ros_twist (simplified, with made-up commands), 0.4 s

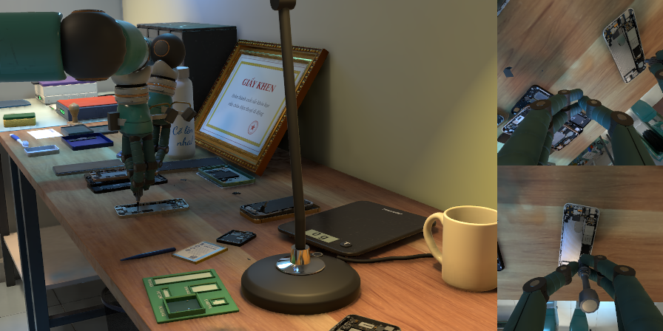R 520 -85 60, 0 0 -100, 8 -100 0, 3, tips 0 -9 145, 12 9 146, -12 13 145. L 580 46 55, -29 -12 -95, -70 -65 29, 0, tips 0 6 145, 12 -4 146, -12 -3 146. Base. Camera 172 -1256 391, 43 87 -25, 90 -45 -2

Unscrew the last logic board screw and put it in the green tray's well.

right_twist: {linear: {x: 0.000, y: 0.000, z: 0.000}, angular: {x: 0.00, y: 0.00, z: 0.00}}
right_gripper: {position: 0.000}
right_thumb: {thumb_x: 0.000, thumb_y: 0.000, thumb_z: 0.000}
right_index: {index_x: 0.000, index_y: 0.000, index_z: 0.000}
right_middle: {middle_x: 0.000, middle_y: 0.000, middle_z: 0.000}
left_twist: {linear: {x: 0.000, y: 0.000, z: 0.000}, angular: {x: 0.00, y: 0.00, z: 0.00}}
left_gripper: {position: 0.000}
left_thumb: {thumb_x: 0.000, thumb_y: 0.000, thumb_z: 0.000}
left_index: {index_x: 0.000, index_y: 0.000, index_z: 0.000}
left_middle: {middle_x: 0.000, middle_y: 0.000, middle_z: 0.000}
cmd_vel: {linear: {x: 0.000, y: 0.000}, angular: {z: 0.000}}
